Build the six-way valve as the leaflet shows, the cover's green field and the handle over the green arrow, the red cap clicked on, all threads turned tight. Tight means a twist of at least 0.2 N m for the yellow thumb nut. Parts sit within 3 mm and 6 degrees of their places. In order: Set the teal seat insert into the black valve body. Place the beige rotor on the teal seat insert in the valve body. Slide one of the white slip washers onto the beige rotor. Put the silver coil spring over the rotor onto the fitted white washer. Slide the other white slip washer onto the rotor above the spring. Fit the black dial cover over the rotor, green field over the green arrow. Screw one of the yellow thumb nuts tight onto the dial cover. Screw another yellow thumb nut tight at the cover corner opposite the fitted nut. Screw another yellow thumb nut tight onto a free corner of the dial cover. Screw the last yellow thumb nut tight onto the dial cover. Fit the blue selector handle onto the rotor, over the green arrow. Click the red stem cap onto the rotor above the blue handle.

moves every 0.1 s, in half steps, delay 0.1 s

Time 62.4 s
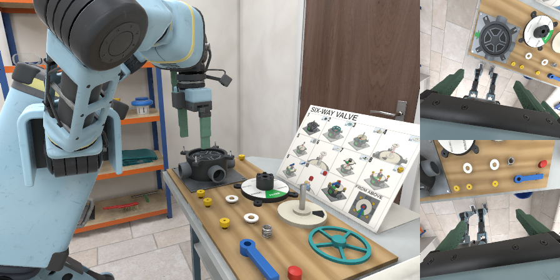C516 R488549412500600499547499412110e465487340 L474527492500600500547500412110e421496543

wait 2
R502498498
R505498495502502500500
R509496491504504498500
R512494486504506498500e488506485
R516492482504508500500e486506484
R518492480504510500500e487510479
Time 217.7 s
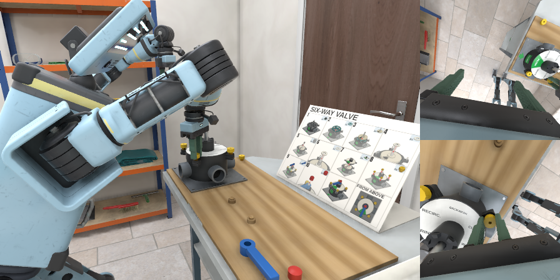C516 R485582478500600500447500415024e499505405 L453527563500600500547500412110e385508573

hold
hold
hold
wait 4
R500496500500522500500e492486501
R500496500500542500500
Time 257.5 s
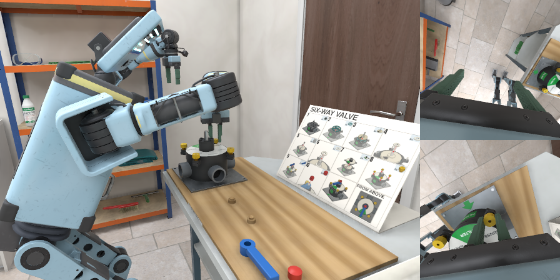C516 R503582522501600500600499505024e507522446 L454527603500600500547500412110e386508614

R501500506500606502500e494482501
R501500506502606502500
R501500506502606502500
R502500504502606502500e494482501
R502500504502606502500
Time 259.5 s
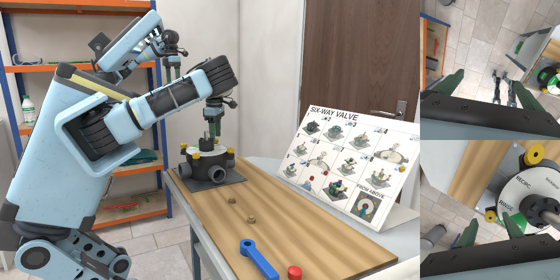C516 R503574521500600500462500407054e503509443 L454527604500600500547500412110e386508614

R508432420500518500500e492464418
R511448408500518500500e495478408
R512474400500516502500
R511498394498516502500e504526397
R513516394498516500500e502538397
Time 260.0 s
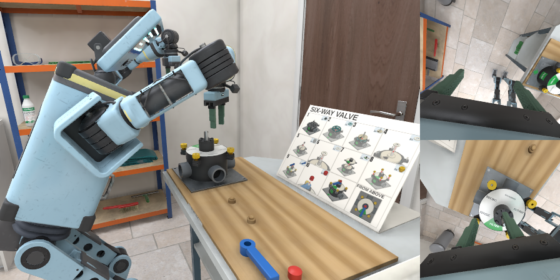C516 R505561500500600501449501414054e501504423 L454527604501600500547500412110e386507614

R514524396500516500500
R512530396500518500500
R512534396498518500500e484558403
R512534398498516500500e477558408
R514536398498516500500
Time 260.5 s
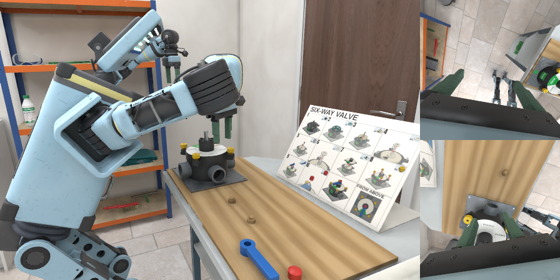C516 R509568468500600501435501424054e497519389 L454527604500600500547500412110e386508614

R512534398500516500500
R512534398500516500500
R512534398498516500500
R512534398498516500500
R512534398500516500500
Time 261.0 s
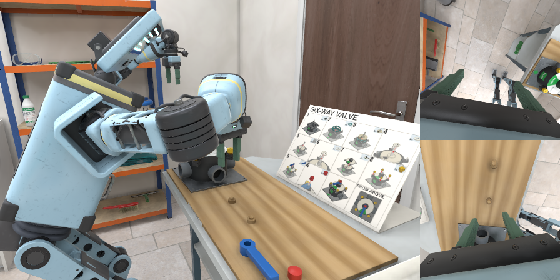C516 R512577443500600501425501434054e486532370 L454527603500600500547500412110e386508614

R514534398500518500500
R514534398498518500500
R514534398498516500500
R512534398500516500500
R512534398500516500500
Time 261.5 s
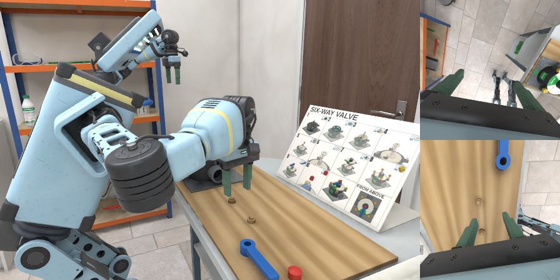C516 R515586414500600501415500447054e467546355 L454527604500600500547500412110e386508614

R512534398498516498500e441536479
R512536404498516500500
R509542428500514500500
R507544455500512500500
R504528479498508498500
